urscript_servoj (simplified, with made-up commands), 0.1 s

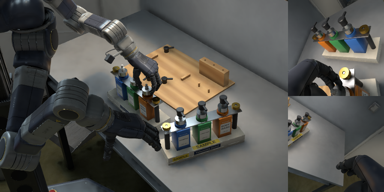R joints 106 57 -40 99 81 -108 -35, 270 -521 384, 0 0 -100, 98 20 0, 96, tips 15 -12 123, 21 106 124, 4 106 125, -13 107 122, -28 104 102. L joints 38 33 -94 106 15 -69 31, 398 -19 159, 0 0 -100, -82 58 0, 28, tips 15 -24 124, 24 -68 126, 6 -67 125, -10 -40 62, -21 -40 56. Torso joints 703. Base. Camera 212 -1287 1160, 10 77 -63, 98 -19 -7
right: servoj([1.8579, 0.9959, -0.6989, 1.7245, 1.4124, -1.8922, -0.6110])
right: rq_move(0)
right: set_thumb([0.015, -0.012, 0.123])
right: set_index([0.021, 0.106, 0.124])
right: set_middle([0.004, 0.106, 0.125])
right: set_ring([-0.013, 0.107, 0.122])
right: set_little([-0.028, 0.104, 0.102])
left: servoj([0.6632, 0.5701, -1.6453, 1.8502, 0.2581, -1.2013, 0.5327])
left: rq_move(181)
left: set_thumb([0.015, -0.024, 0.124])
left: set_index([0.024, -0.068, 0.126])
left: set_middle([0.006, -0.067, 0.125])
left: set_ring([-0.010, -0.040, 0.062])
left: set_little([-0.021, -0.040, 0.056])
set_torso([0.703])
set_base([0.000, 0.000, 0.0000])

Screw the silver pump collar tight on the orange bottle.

right: servoj([1.8586, 0.9962, -0.6986, 1.7232, 1.4126, -1.8923, -0.6130])
left: servoj([0.6927, 0.7680, -1.6812, 1.7772, 0.7267, -1.0012, 0.0659])
left: rq_move(221)
left: set_thumb([0.016, -0.037, 0.121])
left: set_index([0.023, -0.057, 0.123])
left: set_middle([0.006, -0.060, 0.122])
left: set_ring([-0.010, -0.040, 0.059])
left: set_little([-0.021, -0.040, 0.054])
set_base([0.000, 0.000, 0.0001])
